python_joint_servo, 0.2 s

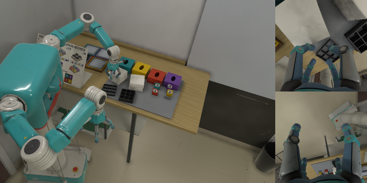R joints 89 69 -60 108 -72 103 143, 417 -260 1136, 0 0 -100, -15 99 0, 126, tips 0 -73 124, 73 0 123, 0 73 123, -72 0 123. L joints 76 80 -87 111 -88 70 36, 417 365 923, 0 0 -100, 98 -17 0, 47, tips 0 30 124, 30 0 123, 0 -30 123, -30 0 123. Torso joints 468. Base. Camera 554 -893 2023, 3 71 -70, 99 5 9
right.servo_j([1.558, 1.203, -1.050, 1.886, -1.264, 1.789, 2.495])
right.gripper.move(0.126)
right.move_thumb(0.000, -0.073, 0.124)
right.move_index(0.073, 0.000, 0.123)
right.move_middle(0.000, 0.073, 0.123)
right.move_ring(-0.072, 0.000, 0.123)
left.servo_j([1.324, 1.390, -1.523, 1.935, -1.541, 1.218, 0.633])
left.gripper.move(0.047)
left.move_thumb(0.000, 0.030, 0.124)
left.move_index(0.030, 0.000, 0.123)
left.move_middle(0.000, -0.030, 0.123)
left.move_ring(-0.030, 0.000, 0.123)
torso.move(0.468)
base.move(0.000, 0.000, 0.000)

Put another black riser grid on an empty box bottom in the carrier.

right.move_thumb(0.000, -0.072, 0.124)
right.move_index(0.072, 0.000, 0.123)
right.move_middle(0.000, 0.072, 0.124)
left.servo_j([1.358, 1.226, -1.503, 1.796, -1.527, 1.261, 0.671])
left.move_thumb(0.000, 0.031, 0.124)
